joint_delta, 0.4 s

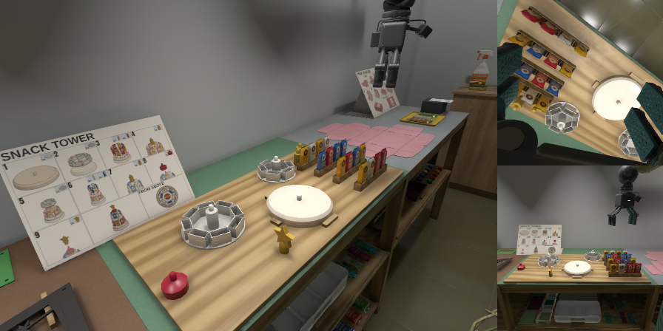R joints 151 32 40 118 -47 -65 54, 600 -134 1123, 0 0 -100, 0 100 0, 112. Torso joints 599. Base. Camera 570 703 1246, 45 -79 -42, -88 -47 -5

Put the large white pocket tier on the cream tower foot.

R501501500501500501501500 B523502620
